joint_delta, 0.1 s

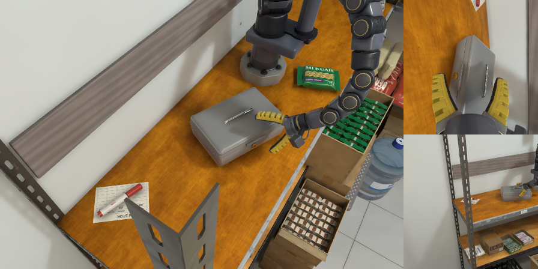R joints -41 20 -15 22 -30 23 -94, 345 177 118, 36 -73 -58, -22 -67 71, 74. Camera 881 339 805, -50 -35 -79, -57 82 -1

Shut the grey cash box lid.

R493485535486495526404515
